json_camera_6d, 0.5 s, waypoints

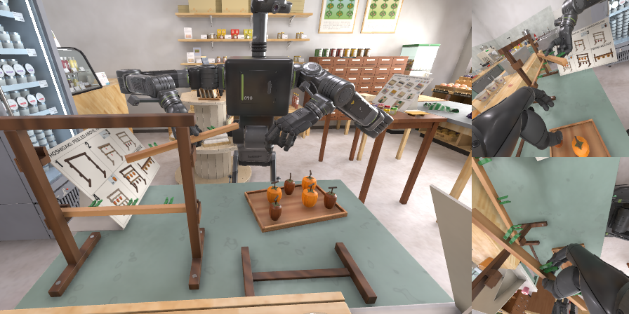R -114 -55 611, 70 38 -61, -1 86 51, 10, tips 15 33 124, 23 58 126, 7 58 125, -10 43 56, -22 42 51. L 130 -29 663, -23 81 54, 89 -5 46, 51, tips 15 -14 125, 23 -80 125, 6 -80 126, -10 -40 66, -21 -40 59. Base. Camera 491, -1 -90 -43
{"right": {"position": [-0.114, -0.055, 0.611], "rotation": [-0.715, 0.350, -0.606, -0.015, 0.858, 0.513], "gripper": 0.010, "thumb": [0.015, 0.033, 0.124], "index": [0.023, 0.058, 0.126], "middle": [0.007, 0.058, 0.125], "ring": [-0.010, 0.043, 0.056], "little": [-0.022, 0.042, 0.051]}, "left": {"position": [0.130, -0.029, 0.663], "rotation": [-0.394, -0.590, 0.705, 0.889, -0.049, 0.455], "gripper": 0.051, "thumb": [0.015, -0.014, 0.125], "index": [0.023, -0.080, 0.125], "middle": [0.006, -0.080, 0.126], "ring": [-0.010, -0.040, 0.066], "little": [-0.021, -0.040, 0.059]}, "base": [0.000, 0.000, 0.000]}

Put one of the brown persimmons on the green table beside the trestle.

{"right": {"position": [-0.196, -0.062, 0.533], "rotation": [-0.928, 0.195, -0.317, 0.018, 0.874, 0.485], "gripper": 0.000, "thumb": [0.018, 0.061, 0.113], "index": [0.021, 0.042, 0.119], "middle": [0.005, 0.045, 0.118], "ring": [-0.010, 0.044, 0.055], "little": [-0.021, 0.042, 0.051]}, "left": {"position": [0.222, 0.007, 0.684], "rotation": [-0.749, -0.580, 0.321, 0.520, -0.214, 0.827], "gripper": 0.051, "thumb": [0.015, -0.014, 0.125], "index": [0.023, -0.080, 0.125], "middle": [0.006, -0.080, 0.126], "ring": [-0.010, -0.040, 0.066], "little": [-0.021, -0.040, 0.059]}, "base": [0.000, 0.000, 0.000]}
